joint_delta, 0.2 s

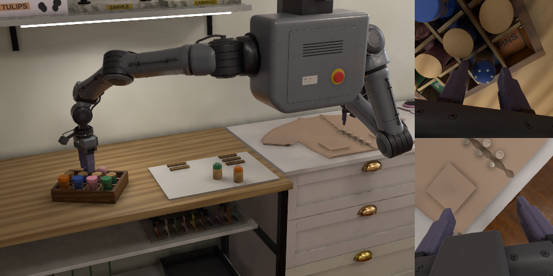R joints -23 12 14 135 62 -90 -28, 307 -471 149, 36 -31 -88, -64 -77 0, 94. L joints 83 56 -120 51 -59 18 16, 492 609 77, 0 0 -100, 96 27 0, 45. Torso joints 488. Camera -1267 833 812, 87 -35 -35, -38 -92 -2

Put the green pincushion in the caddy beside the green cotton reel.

R500499501500500500499500 L552533508554453473499505
